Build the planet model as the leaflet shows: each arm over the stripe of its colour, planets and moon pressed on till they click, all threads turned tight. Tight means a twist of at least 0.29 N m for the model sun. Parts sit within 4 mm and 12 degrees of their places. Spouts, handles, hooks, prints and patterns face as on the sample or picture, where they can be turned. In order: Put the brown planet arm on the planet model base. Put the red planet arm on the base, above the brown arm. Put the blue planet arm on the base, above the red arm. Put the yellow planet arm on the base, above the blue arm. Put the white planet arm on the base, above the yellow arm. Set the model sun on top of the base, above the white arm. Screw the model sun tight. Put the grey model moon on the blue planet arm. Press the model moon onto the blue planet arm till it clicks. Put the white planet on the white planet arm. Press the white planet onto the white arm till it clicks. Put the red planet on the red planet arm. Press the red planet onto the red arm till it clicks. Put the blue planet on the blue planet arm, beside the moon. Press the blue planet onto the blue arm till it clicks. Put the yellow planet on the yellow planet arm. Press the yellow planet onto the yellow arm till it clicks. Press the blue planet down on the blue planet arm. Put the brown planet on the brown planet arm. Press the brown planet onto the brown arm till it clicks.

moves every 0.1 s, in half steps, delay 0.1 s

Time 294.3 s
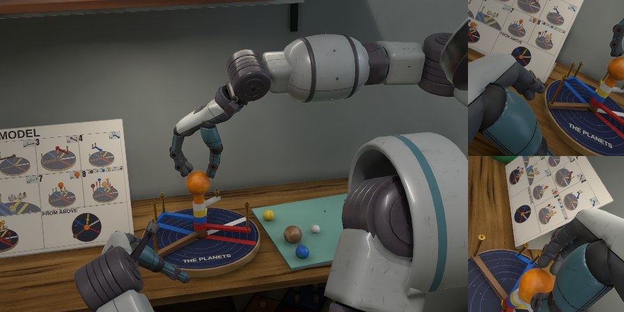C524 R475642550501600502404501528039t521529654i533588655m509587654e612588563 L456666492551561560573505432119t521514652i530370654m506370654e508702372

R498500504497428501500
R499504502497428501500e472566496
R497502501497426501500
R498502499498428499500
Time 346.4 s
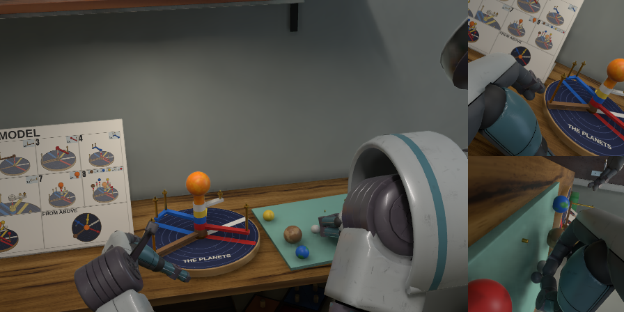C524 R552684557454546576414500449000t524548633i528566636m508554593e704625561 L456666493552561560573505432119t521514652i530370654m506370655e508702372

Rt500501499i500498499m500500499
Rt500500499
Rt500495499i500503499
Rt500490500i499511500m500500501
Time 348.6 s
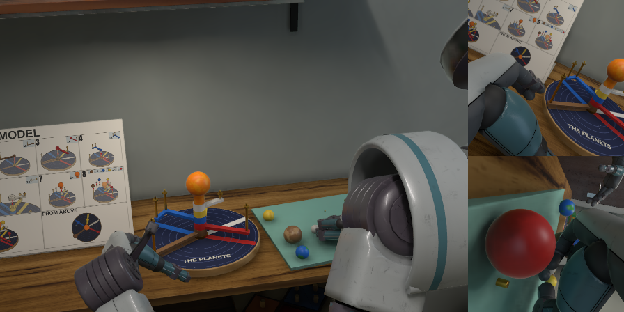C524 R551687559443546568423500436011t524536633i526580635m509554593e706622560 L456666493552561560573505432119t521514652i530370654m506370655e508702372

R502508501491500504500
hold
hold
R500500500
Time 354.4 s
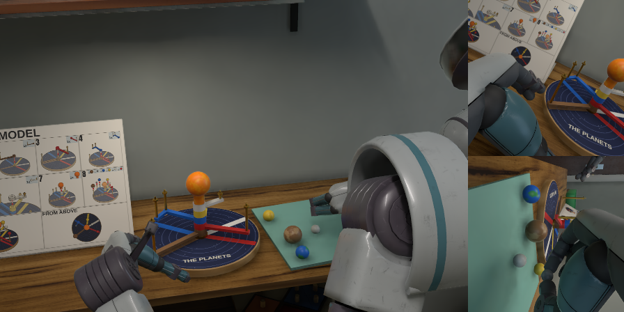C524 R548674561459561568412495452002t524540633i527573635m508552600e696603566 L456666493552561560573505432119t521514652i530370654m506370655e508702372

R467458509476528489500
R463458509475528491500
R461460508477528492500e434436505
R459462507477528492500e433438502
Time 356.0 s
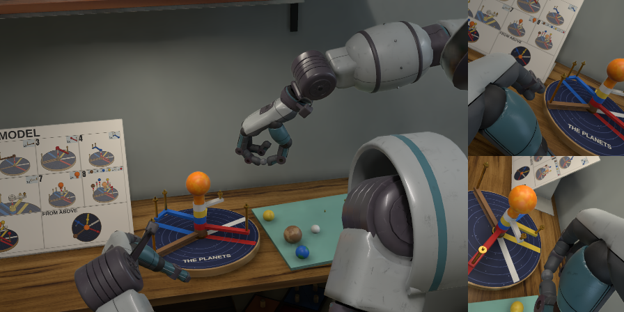C524 R511647564506600508404503528002t524540633i527573635m508552600e646574567 L456666493552561560573505432119t521514652i530370654m506370655e508702372

R434480500468516508500e449532502
R432482499468516508500e447536501
R430486498468514508500e448538499
R430490498466512508500e444546499
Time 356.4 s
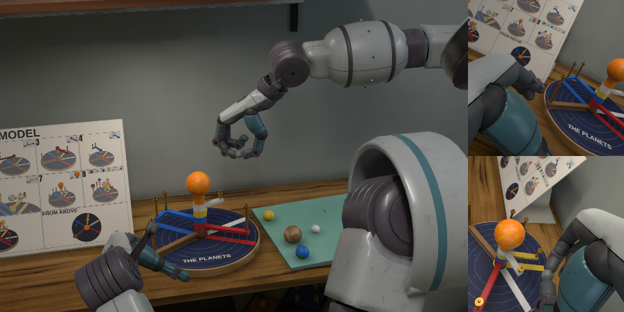C524 R498643563502599487408507537002t524540633i527573635m508552600e635580567 L456666493552561560573505432119t521514652i530370654m506370655e508702372

R427490496465510510500e445552497
R425494495465510510500e442554493
R423500494465508510500
R422500492466506511500
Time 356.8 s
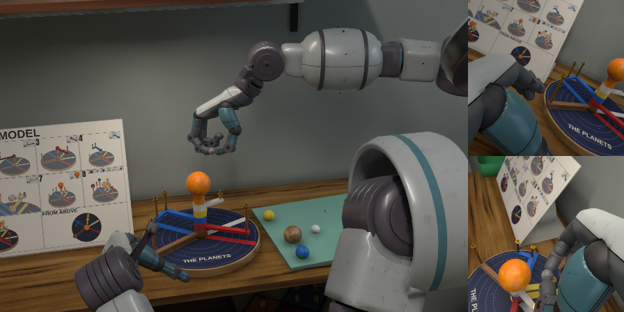C524 R480640561494591459411513543002t524540633i527573635m508552600e622590567 L456666493552561560573505432119t521514652i530370654m506370655e508702372

R424510488466504511500
R425514486464504512500e433568477
R427522483464502512500e431564471
R431530480466500511500e436552467
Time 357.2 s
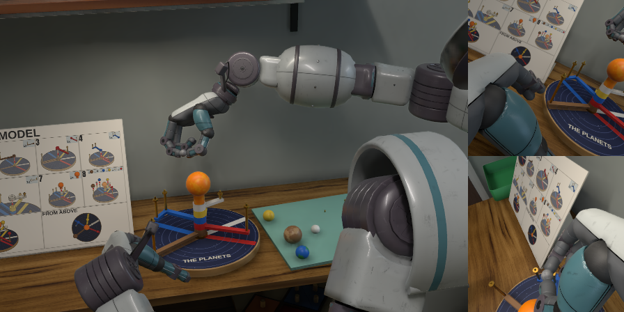C524 R463641558486576437411518542002t524540633i527573635m508552600e607605562 L456666493552561560573505432119t521514652i530370654m506370655e508702372

R442538477469500510500e442552468
R455542478470500509500e453560469
R470544479473500508500e466564474
R481544480477500508500e480552482
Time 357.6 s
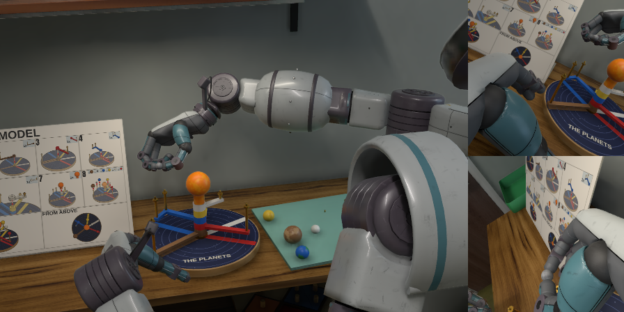C524 R450647553482558420409521536002t524540633i527573635m508552600e594617555 L456666493552561560573505432119t521514652i530370654m506370655e508702372

R491526488486500504500
hold
R501500498
hold
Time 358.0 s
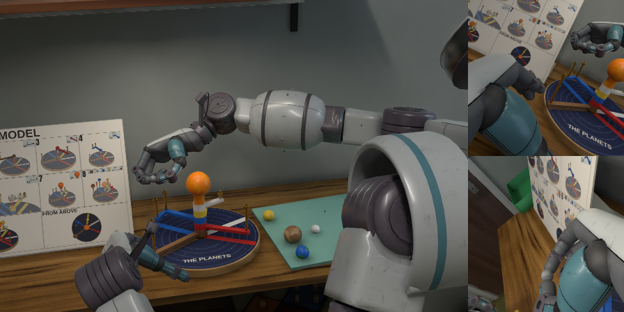C524 R448653550480548415409522534002t524540633i527573635m508552600e591624552 L456666493552561560573505432119t521514652i530370654m506370655e508702372

R503502504
R509508521497506501500
R517518535497514501500
R522524542498516499500
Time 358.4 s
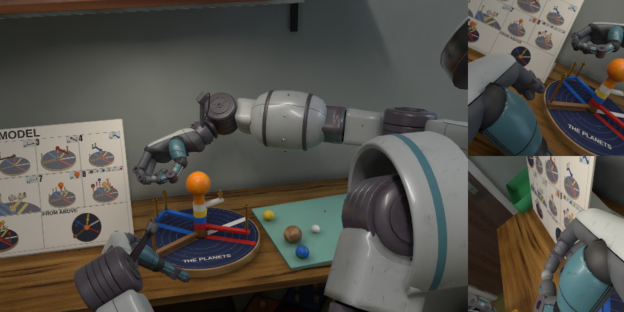C524 R448653550480548415409522534002t524540633i527573635m508552600e593624553 L456666493552561560573505432119t521514652i530370654m506370655e508702372

R521526537496514498500
R513528523498510499500
R503528506
R502518501
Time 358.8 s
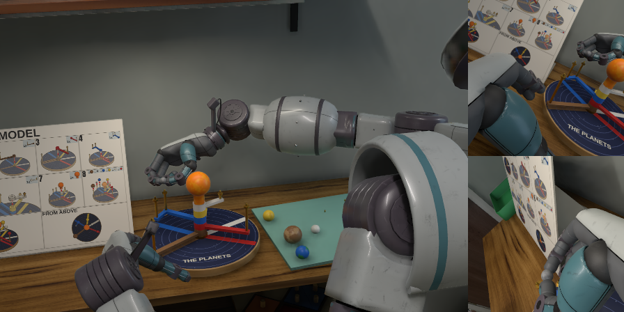C524 R452658558471546416413524543002t524540633i527573635m508552600e600628556 L456666493552561560573505432119t521514652i530370654m506370655e508702372

hold
hold
hold
R499502502
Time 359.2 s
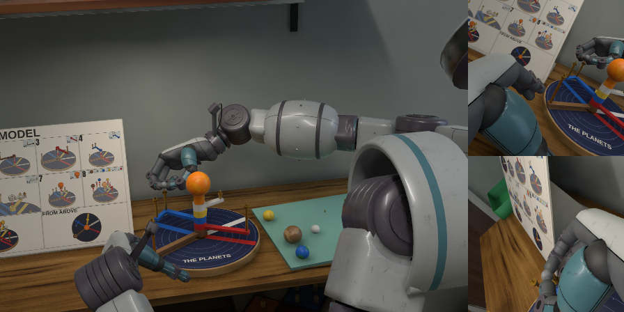C524 R452661559470546417413524544002t524540633i527573635m508552600e600630556 L456666493552561560573505432119t521514652i530370654m506370655e508702372

R499506502
R500508500e502498501
R500508500
R499508502
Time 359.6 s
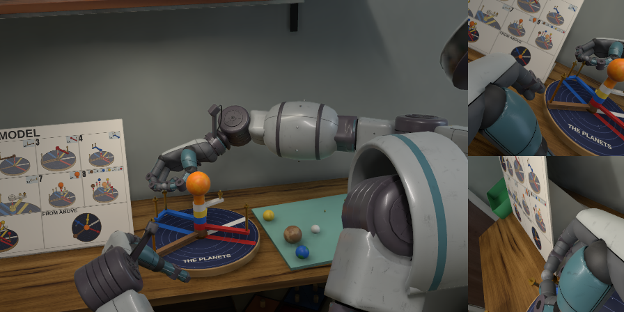C524 R452663559470547417413524544002t524540633i527573635m508552600e600630556 L456666493552561560573505432119t521514652i530370654m506370655e508702372

R500508500
hold
hold
R500500500m500501503
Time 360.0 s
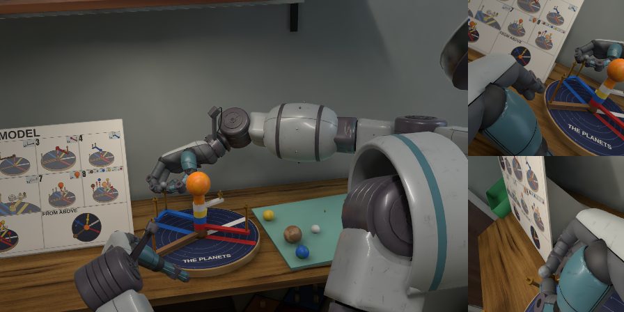C524 R452664559470546417413524544000t524542632i527572635m508552600e600630556 L456666493552561560573505432119t521514652i530370654m506370655e508702372

hold
Rm499501503
Rm499502503
Rm500502503
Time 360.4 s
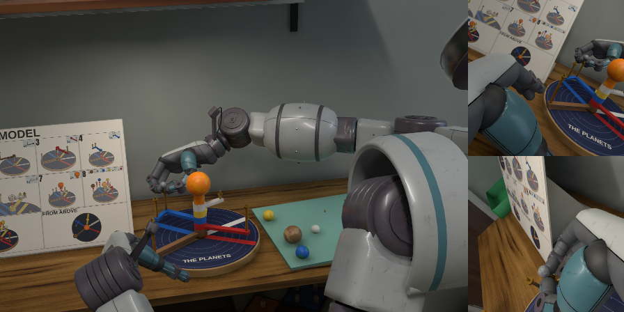C524 R452664559470547417413524544000t524543632i527571635m508553603e599630556 L456666493552561560573505432119t521514652i530370654m506370655e508702372

R500496500m500502503
R500492500m500502503
R500486500503500499500m500502503
R500482500505500498500i500499500m500502503
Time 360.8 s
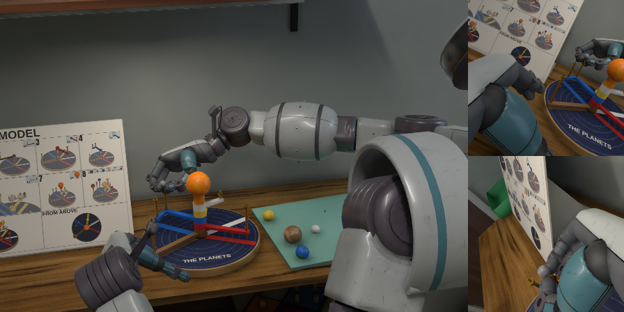C524 R452663559470547417413524544000t524543632i527571634m508555606e600630556 L456666493552561560573505432119t521514652i530370654m506370655e508702372

R500476500507500499500m500502503
R503472499507500499500m500502503
R506468501507498499500m500502503
R508464502m500502503e511468509
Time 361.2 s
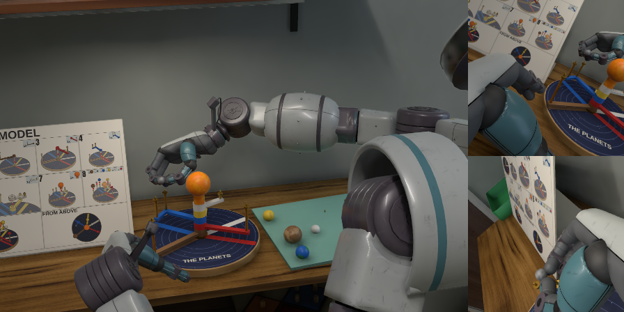C524 R453657559471551419414522545001t524543632i527570635m508558610e601626557 L456666493552561560573505432119t521514652i530370654m506370655e508702372

R516462504m500502503
R526464507m500502503
R539472512m500502503
R550480514m499502503
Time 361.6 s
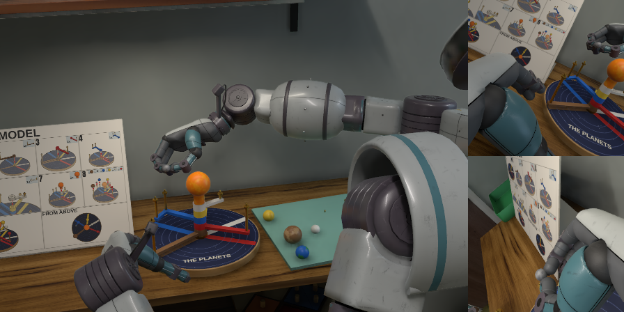C524 R457650560471552420413521545002t524543632i527570634m508560614e604620560 L456666493552561560573505432119t521514652i530370654m506370655e508702372

R557494517m499502503
R558502518m500503503e559502521
R559510517m500503503e557504520
R558514516m500503503e559508517
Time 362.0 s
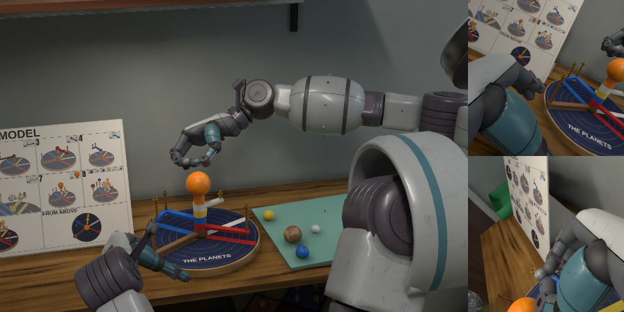C524 R469649564471552420413521545003t524543632i529569634m507563618e616620565 L456666493552561560573505432119t521514652i530370654m506370655e508702372

R556522515m500503503
R556522515m500503503
R556524515m500503503
R556524515m500503503
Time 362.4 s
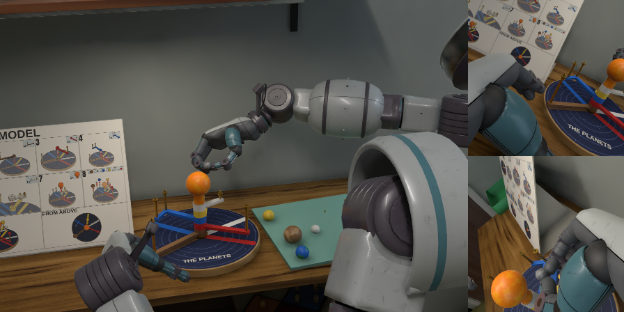C524 R480653566471552420413521545005t524543632i527570634m507566621e629622568 L456666493552561560573505432119t521514652i530370654m506370655e508702372

R554528514m500503503e551512507
R552528513m500503503
R552528513m500503503
R553528511m500503503
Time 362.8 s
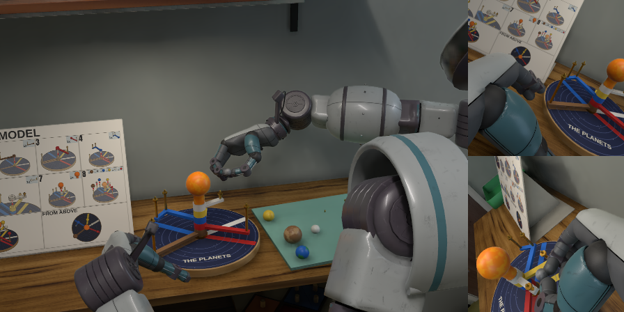C524 R493659570471552420413521545007t524543632i527570634m507570625e640626570 L456666493552561560573505432119t521514652i530370654m506370655e508702372

R553532511m500503503
R552532510m500504503e547518498
R551532512m500504503e547514498
R552534510m500504503e545516497
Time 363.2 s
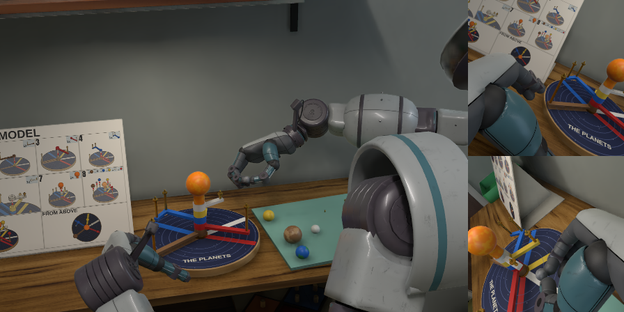C524 R504665572471552420413521545009t524543632i527570634m507574629e651630570 L456666493552561560573505432119t521514652i530370654m506370655e508702372

R552534510503500499500m500503502
R550530509510500499500m500502502
R551532507517498498500m500502502
R548532504521498495500
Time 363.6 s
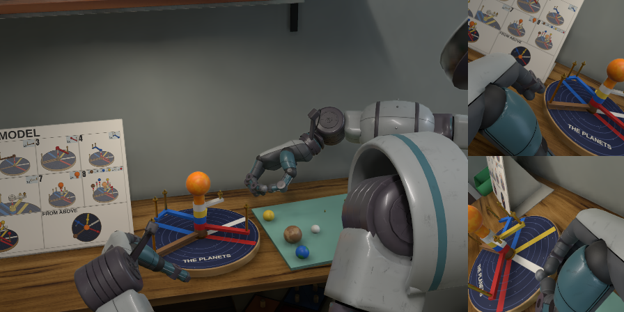C524 R515673574471556422414520546011t524543632i527570634m507578632e661633569 L456666493552561560573505432119t521514652i530370654m506370655e508702372

R541528504525498496500m500501502e540474502
R535522503527496497500e535466503
R530518503530496496500m500501502e530464503
R527518501532498495500
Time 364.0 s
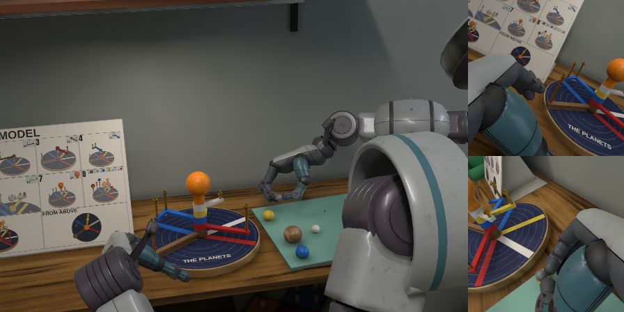C524 R524679575474570434413513548012t524543632i527570634m507579634e670629570 L456666493552561560573505432119t521514652i530370654m506370655e508702372

R525514500532498495500m500501502
R526518498532496495500
R526518498532496495500m500501502
R526518498531498497500e522454501
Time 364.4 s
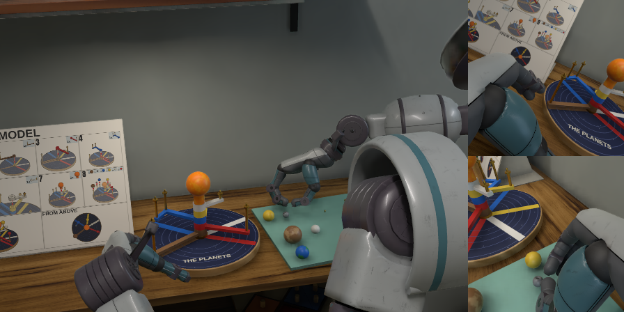C524 R529683576477583450412505548012t524543632i527570634m507580636e676621570 L456666493552561560573505432119t521514652i530370654m506370655e508702372

R524514497529498498500m500501502e521458500
R521514495527498497500
R518512496523498495500m500501502
R518512496521498495500
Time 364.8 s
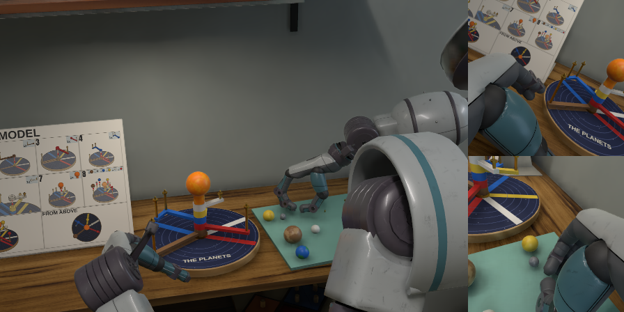C524 R535687576481594471412496547013t524543632i527570634m507582639e680613570 L456666493552561560573505432119t521514652i530370654m506370655e508702372

R514508496517498498500m500501502
R510508494513500498500
R506506497m500501502
hold
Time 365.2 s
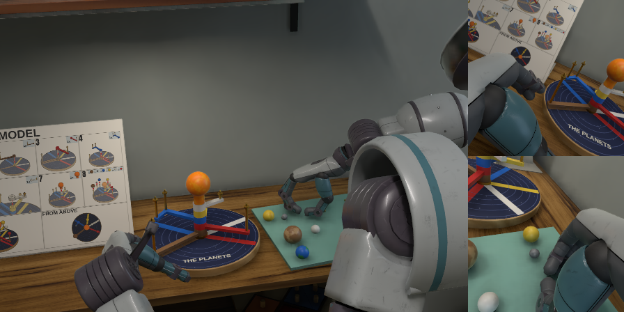C524 R538689576482597482411492546013t524543632i527570634m507583640e682611570 L456666493552561560573505432119t521514652i530370654m506370655e508702372

Rm499501501
Rm499501501
R500502500t499501501i499503501m501477477
R500482500t499498501i499506501m503473443
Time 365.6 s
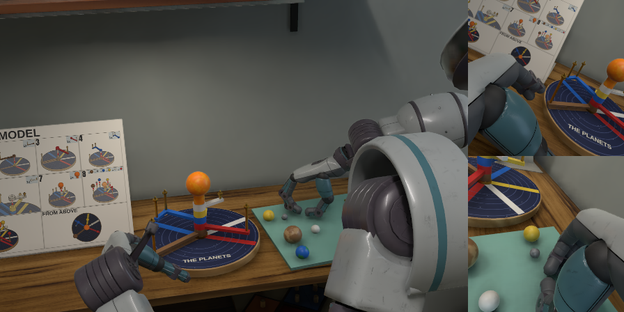C524 R538689576483597482411492545013t524543632i527570635m506582640e682611570 L456666493552561560573505432119t521514652i530370654m506370655e508702372

R498460499t500494501i499509500m503479453e504470500
R498462499497512505500t500492501i499509500m501495482
R496480500494526511500m500499501
R494492499491532513500t500497500m500500503
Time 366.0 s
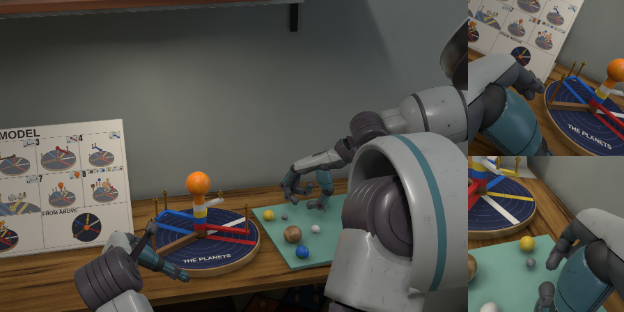C524 R537683576479596482414491551011t524536633i526580635m509554591e683608569 L456666493552561560573505432119t521514652i530370654m506370655e508702372

R494494499492534514500
R493496496492534514500e514554492
R492496498492534514500e509556491
R490498497492534514500e503560490
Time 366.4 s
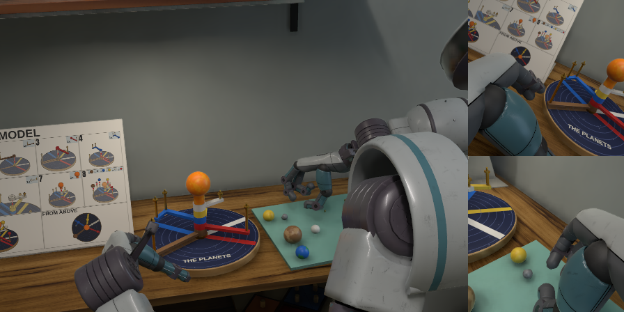C524 R535681575465592483431487571013t524535633i526582635m509555593e687619568 L456666493552561560573505432119t521514652i530370654m506370655e508702372

R490502497492534514500e499564490
R490500497494534515500e494562490
R489502496493534512500
R489502494493534512500
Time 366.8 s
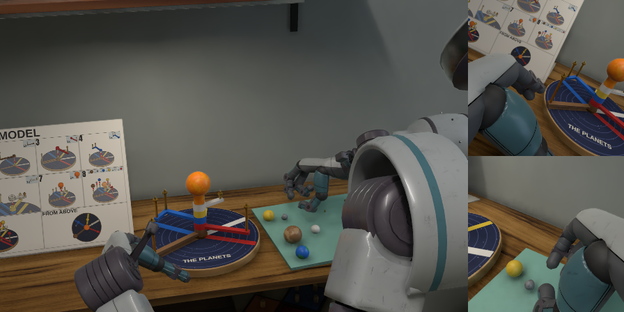C524 R533681575452587488453486587013t524535633i526582635m509555593e687631566 L456666493552561560573505432119t521514652i530370654m506370655e508702372

R489504494492534514500
R488504493492534514500
R487506495493534512500e469552490
R487508495493534512500e465548490
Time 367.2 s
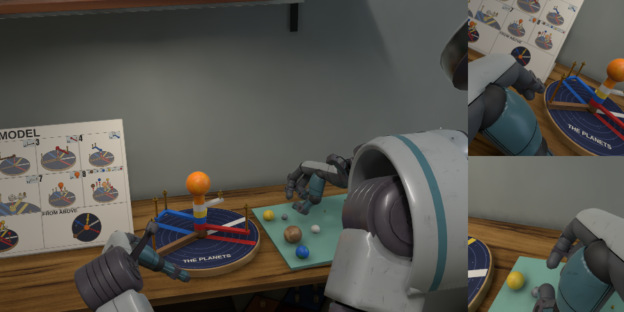C524 R530681574442581496477488597013t524535633i526582635m509555593e683644563 L456666493552561560573505432119t521514652i530370654m506370655e508702372

R488506493494534515500e464550487
R490508492492534514500e460552485
R489510494493534512500e456550485
R487510495493534512500e451550485
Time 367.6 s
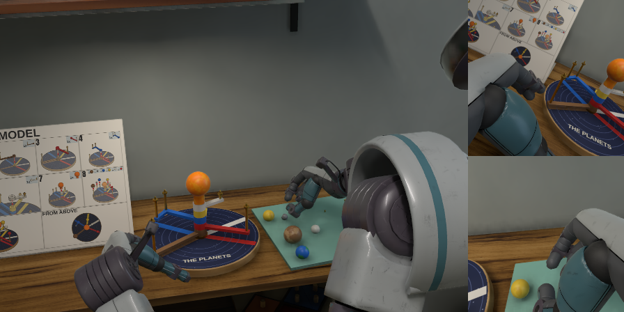C524 R528682574434575508504493600013t524535633i526582635m509555593e676655561 L456666493552561560573505432119t521514652i530370654m506370655e508702372

R488514493493534512500e450548484
R489520494494530511500e455544482
R491522495495524509500e464536482
R495516497
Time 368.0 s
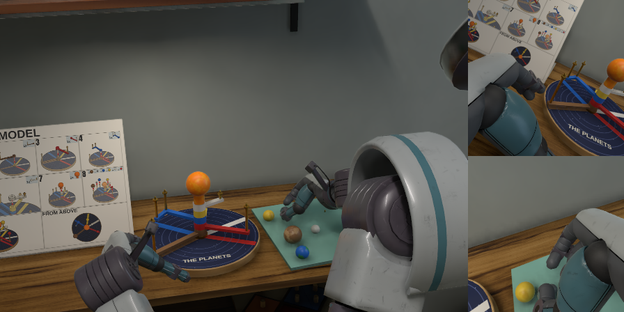C524 R525684574431570519525498597013t524535633i526582635m509555593e667665557 L456666493552561560573505432119t521514652i530370654m506370655e508702372

R496506498500504500500
hold
hold
R500516500
